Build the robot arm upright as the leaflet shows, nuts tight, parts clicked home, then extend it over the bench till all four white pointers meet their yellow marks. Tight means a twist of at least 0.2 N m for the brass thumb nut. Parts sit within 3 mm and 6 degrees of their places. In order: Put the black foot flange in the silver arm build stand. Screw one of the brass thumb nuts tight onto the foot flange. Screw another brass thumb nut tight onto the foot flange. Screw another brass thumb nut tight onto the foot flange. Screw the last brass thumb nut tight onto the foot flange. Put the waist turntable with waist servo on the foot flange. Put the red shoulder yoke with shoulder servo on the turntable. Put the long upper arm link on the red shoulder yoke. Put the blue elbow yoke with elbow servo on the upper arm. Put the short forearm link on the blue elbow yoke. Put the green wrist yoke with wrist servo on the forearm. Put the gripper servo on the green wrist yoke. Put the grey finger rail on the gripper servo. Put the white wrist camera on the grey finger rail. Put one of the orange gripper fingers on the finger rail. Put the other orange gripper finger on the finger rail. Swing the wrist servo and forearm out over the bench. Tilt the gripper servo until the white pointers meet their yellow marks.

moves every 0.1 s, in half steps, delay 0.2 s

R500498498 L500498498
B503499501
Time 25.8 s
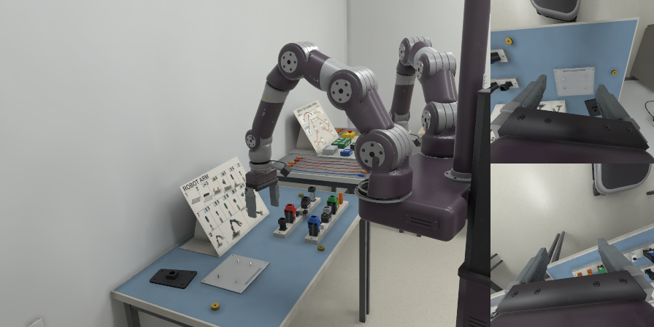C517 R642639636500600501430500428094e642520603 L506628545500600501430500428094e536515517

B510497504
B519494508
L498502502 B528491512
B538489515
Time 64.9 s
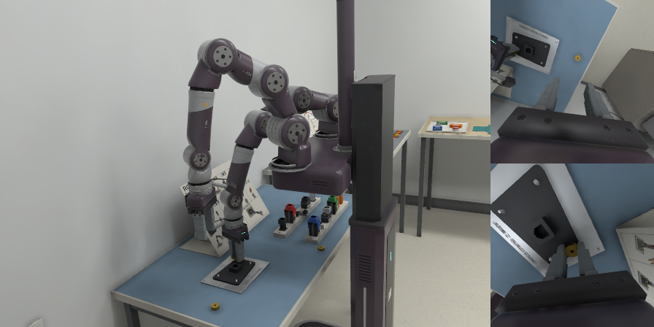C517 R479686574500600500432500574023e509569591 L462632517499600501470500405048e483509526

R500498500498386500500
R500498502498386500500
R502498502498388500500
R502498500500388500500
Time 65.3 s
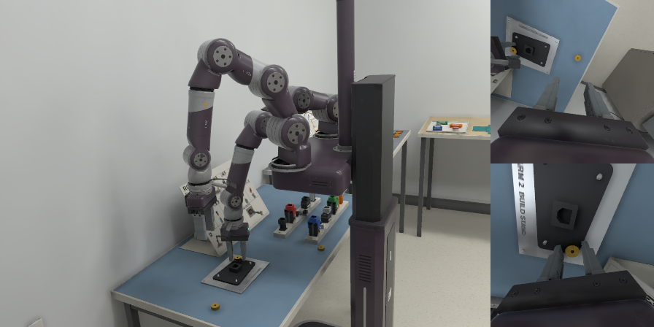C517 R479687574500600500400500500036e509569591 L462632517499600501470500405048e483509526

R502498500500388500500
R502498502500388498500
R502498502500386498500
R500498500500388500500
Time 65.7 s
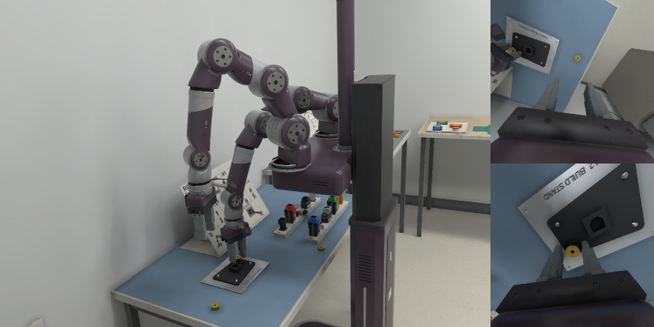C517 R479687574500600500433500426036e509569591 L462632517499600501470500405048e483509526

R502498500498388500500
R502498502498386498500
R502498502500388500500
R502498502500388500500
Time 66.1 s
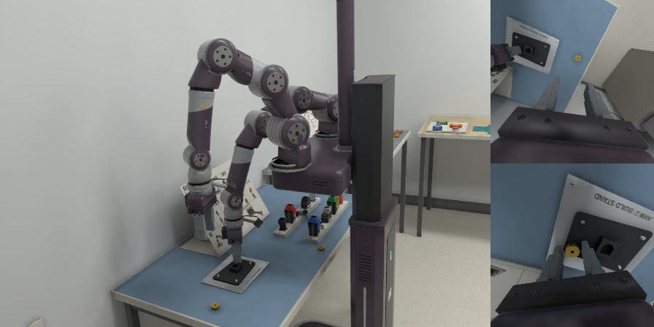C517 R479687574500600500511500401036e509569591 L462632517499600501470500405048e483509526

R502498500500386500500
R502498500500388500500
R502498502500388500500
R502498502500388500500
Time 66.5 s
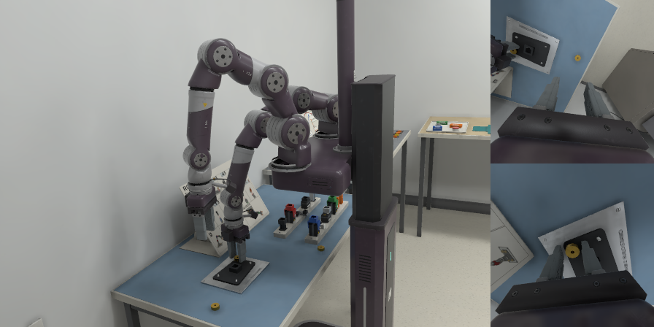C517 R479687574500600500581500441036e509569591 L462632517499600501470500405048e483509526

R500500502500386500500
R502500500498388500500
R502498500498386498500
R502498502500386500500
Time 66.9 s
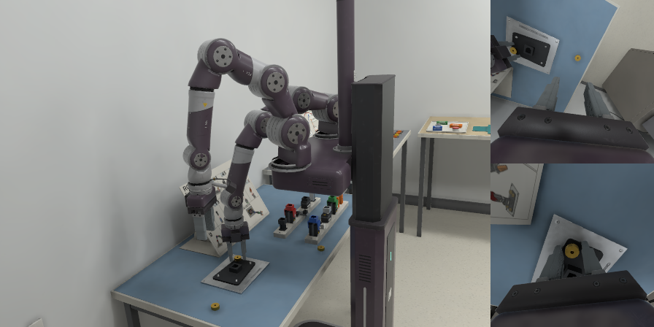C517 R479687574500600500598500520036e509569591 L462632517499600501470500405048e483509526

R500498502500388500500
R502498500500388500500
R502498500498388500500
R502498502498386500500
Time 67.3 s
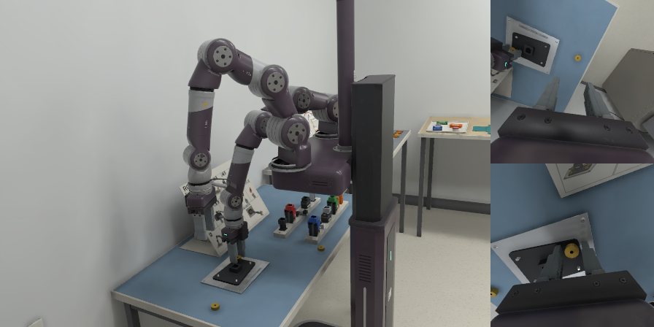C517 R479687574500600500551500586036e509569591 L462632517499600501470500405048e483509526

R502498502500396500500
R502498502500434500500
hold
R500498500500496500500
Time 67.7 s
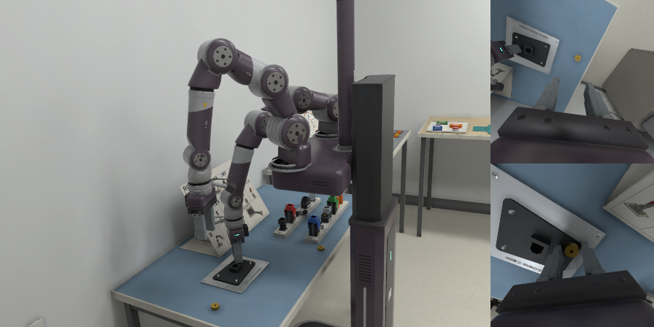C517 R479687574500600500476500597036e509569591 L462632517499600501470500405048e483509526

hold
hold
R502498502500548500471
R502498502500594500500
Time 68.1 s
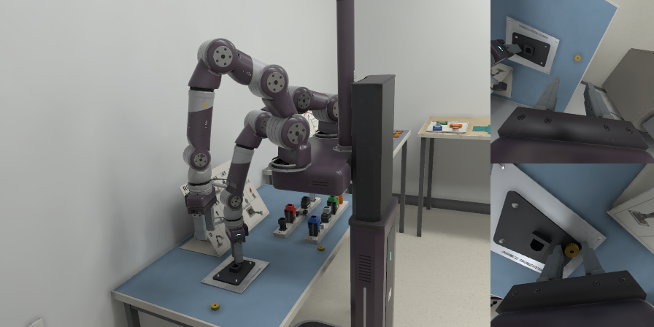C517 R479687574500600500471500596036e509569591 L462632517499600501470500405048e483509526

R502498502500612502500
R502500502500612502500
R502500502502614502500
R503500504502614500500
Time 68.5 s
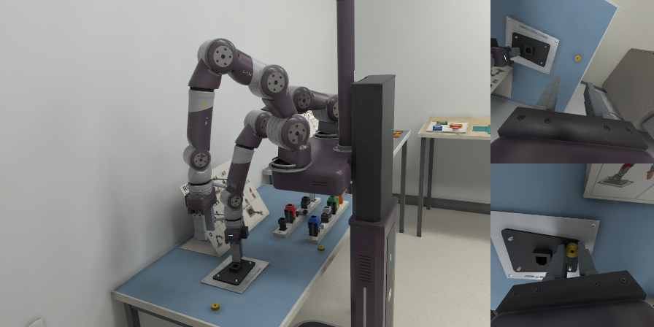C517 R479687574500600500534500594023e509569591 L462632517499600501470500405048e483509526

R503500504500614500500
R503500504500614500500
R503500504502614500500
R503500504502612500500
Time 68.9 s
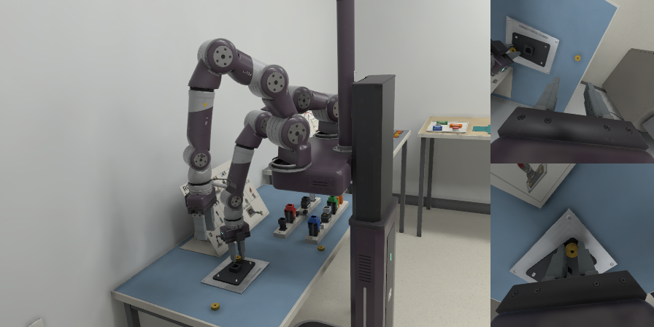C517 R479687574500600500593500537023e509569591 L462632517499600501470500405048e483509526

R503500504502614500500
R503500504502612500500
R503500504502612500500
R503500504502612500500
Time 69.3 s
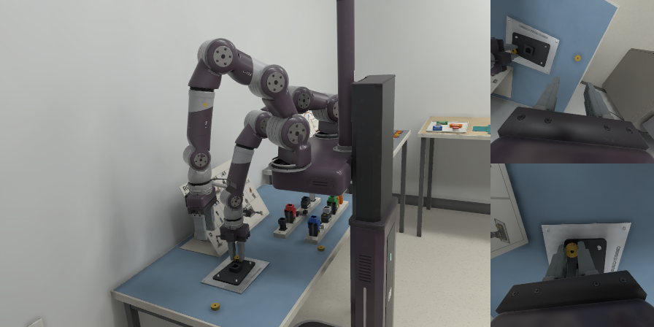C517 R479687574500600500590500455023e509569591 L462632517499600501470500405048e483509526

R503500504502614500500
R503500504502614500500
R503500504502612502500
R503500504502612502500
